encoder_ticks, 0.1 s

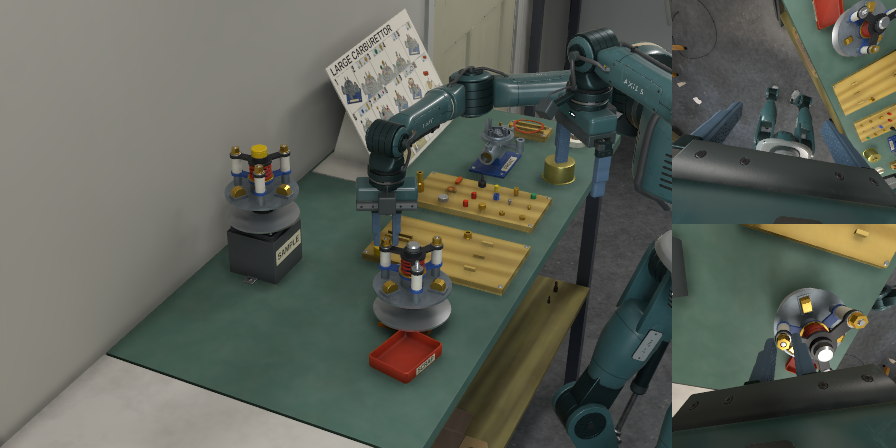R joints 87 23 -82 64 -96 95 -31, 583 -153 169, 0 -1 -100, -95 31 0, 23. L joints 133 32 -95 107 130 -97 76, 340 93 393, 0 0 -100, 0 -100 0, 110. Torso joints 433. Base. Camera 1136 1393 1198, -24 -82 -52, -96 29 -2
3034,2310,1119,2779,954,3130,1690,23,3559,2413,971,3263,3527,947,2909,110,433,0,0,2048

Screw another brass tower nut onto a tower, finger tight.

3038,2313,1110,2781,961,3126,1359,23,3558,2413,971,3263,3526,947,2909,110,433,0,0,2048
